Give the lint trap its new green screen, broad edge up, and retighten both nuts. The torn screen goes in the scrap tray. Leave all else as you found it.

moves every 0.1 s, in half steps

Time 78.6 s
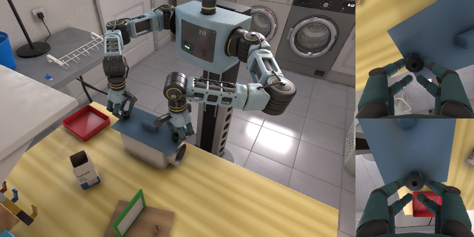C544 R441652417493600504448499414028t519478631i519522631m481512629r481488629e435600491 L500651387506600505437500578027t519521631i519477631m481488628r481512628e573605383

R495500487500386500500 L489498515500386500500
R497500492500426500500t500508498i500487496m500497499r500503499 L494498510500426500500
Rt500512496i500481493m500491496r500509496 L497498507500458500500
Rt500513496i500479493m500489496r500511496
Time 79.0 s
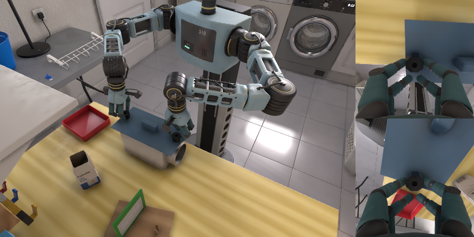C544 R440652415492600501486500401027t519479630i519522631m481508627r481492627e434599491 L499651388504600507411500546027t519521631i519478631m481488628r481512628e573605383

R501500503500494500500t500514495i500478492m500491496 L501498503
Rt499513496i501480493m500496498r500504498
Rt499512497i501482494m500498499r500502499
Rt500511497i501483495m500499500r500501500
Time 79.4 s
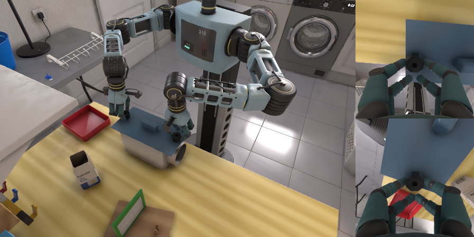C544 R440652415492600501488500401028t519478631i519523631m481507627r481493627e435599491 L499651388504600508411500545029t519522631i519477631m481488628r481512628e573605383

Rt500508498i501487496m500500501r500500501 Lt500493498i500509498
Rt500503499i500496499m500499500r500501500 Lt500498499i500503499
Rt500499500i500501500m500500499r500500499 Lt500501500i500499500m500499500r500501500
Rt500497500i500503500m500503500r500497500 Lt500503500i500497500m500497500r500503500
Rt500495500i500504500m500505500r500495500 Lt500505500i500495500m500494500r500506500
Rt500492500i500507500m500515503r500485503 Lt500507500i500493500m500488502r500512502
Rt500495500i500505500m500516503r500484503 Lt500504500i500496500m500488503r500512503
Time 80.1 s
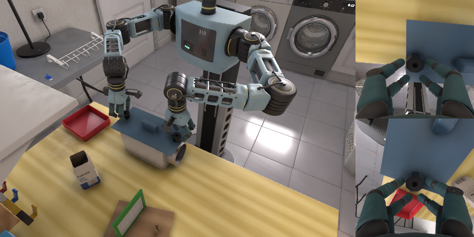C544 R440652415492600501488500401040t519472631i519528631m481516628r481484628e435599491 L499651388504600507411500545040t519529631i519472631m481480629r481520629e573605383

Rt500498500i500502500m500514503r500486503 Lm500490502r500510502
R500496504500504500500m500509502r500491502 L500498504500504500500m500494501r500507501
R501494507500526500500r500494501 L504496502500526500500r500504501
R502490512500554500500m500503501 L507492499500554500500
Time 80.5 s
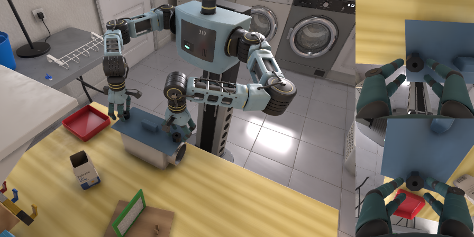C544 R440651415492600501481500402042t519471631i519529631m481527631r481473631e435599491 L499651388504600507414500550042t519529631i519471631m481473631r481528631e573605383

R506488516500592500500 L509490493500592500500m500498501
R509488519499622502500 L511488489500622500500m500499500
R513490521499640502500m500501500 L511490485500642500500m500499500
R516494518499650502500 L510494482500652500500e498492499
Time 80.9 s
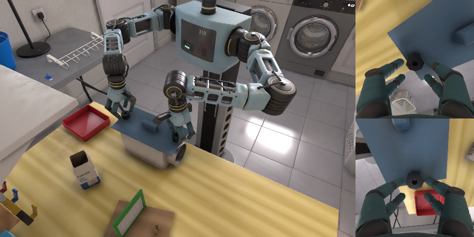C544 R442650418494600506427499432042t519471631i519529631m481528631r481472631e435599490 L501650385507600504460500592042t519529631i519471631m481472631r481528631e573605383

R520498515498654499500 L506496481500654500500e498490499
R521498511498656499500 L500498480498656499500e498490499
R523498507498656499500 L494498482498656499500
R523498503500656500500 L490498483498656499500
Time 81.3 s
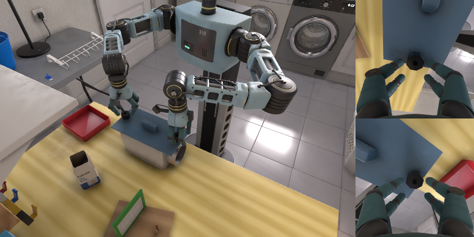C544 R445650419500600508400500508042t519471631i519529631m481529631r481472631e435600491 L501650382507600496541500591042t519529631i519471631m481471631r481528631e573603383

R521500496500656500500 L487498486500656500500
R521500491500656500500 L483498489500656500500
R518500488500656500500 L482498492500656500500e500498500
R514500487498656499500e503514499 L480500496500656500500e499492497
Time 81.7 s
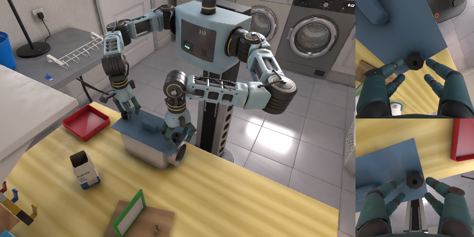C544 R449650417506600505439500579042t519471631i519529631m481529631r481472631e435601490 L498650379502600492595500530042t519529631i519471631m481471631r481528631e573603383

R509498484498658499500e502514496 L478500501500658500500
R505498483498658499500 L478498506498658499500
R500498480498658499500 L478498510498656499500
R495500481498656499500 L480498516500656500500
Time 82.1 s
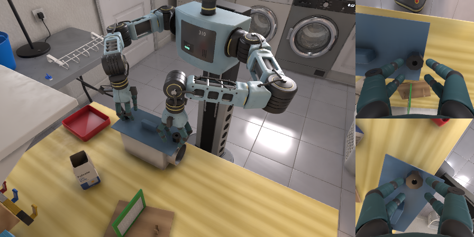C544 R449650413508600498519501598042t519471631i519529631m481529631r481472631e435603490 L495650380496600493586500449042t519529631i519471631m481471631r481528631e573603383

R492500484498656499500 L483498519500656500500
R487498486498656499500 L489498521500656500500e500498500
R483498489498656499500 L492498525500656500500
R482498492500656500500 L496500524500656500500
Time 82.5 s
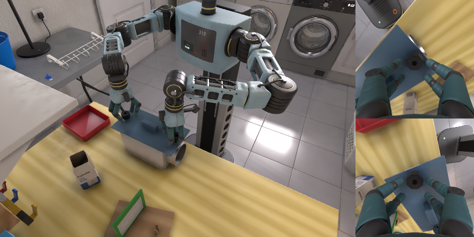C544 R447650411504600492586501552042t519471631i519529631m481529631r481472631e435603491 L493650383492600498520500402042t519529631i519471631m481471631r481528631e573603383

R480500496500656500500 L502500527500656500500
R478500500498656499500 L505500524500656500500
R478502506498656499500 L510502524500656500500e500502500
R478506510498654499500e503512499 L513506521500654500500e498500499
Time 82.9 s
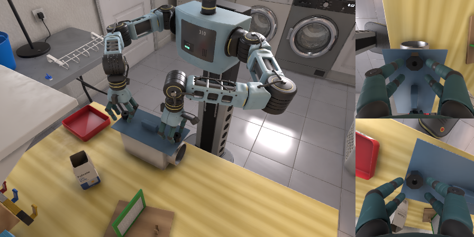C544 R444650410497600492596500471042t519471631i519529631m481529631r481472631e435603490 L493650386494600505441500420042t519529631i519471631m481471631r481528631e573603383

R482510512498636499500 L515508517502636501500
R486510512500612500500 L514510513502612501500
R492508510500574500500 L510508508500574500500
R497504507
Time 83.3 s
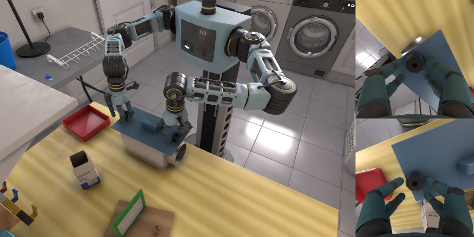C544 R441652411493600494565500424042t519471631i519529631m481529631r481472631e435604490 L495652388497600508406500465042t519529631i519471631m481471631r481528631e573604383

hold
hold
hold
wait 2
R498498504500508500500t500509500i500495500m500495500r500504500 L503498503500508500500t500495500i500505500m500505500r500495500
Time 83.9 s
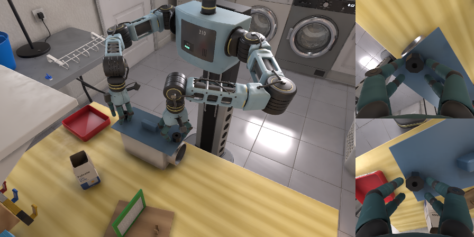C544 R441652412493600495561500421042t519471631i519529631m481529631r481472631e435605490 L496652388498600508405500469042t519529631i519471631m481471631r481528631e573604383

R498498504500514500500 L504496506502516501500
R498498504500514500500t500504500i500495500m500495500r500504500 Lt500495500i500505500m500505500r500495500
R500498504500504500500t500499500i500495500m500495500r500504500 L502496505500506500500t500495500i500505500m500505500r500495500
R504498502500480500500i500495500m500495500r500504500 L497498501500480500500t500498500i500502500m500502500r500498500
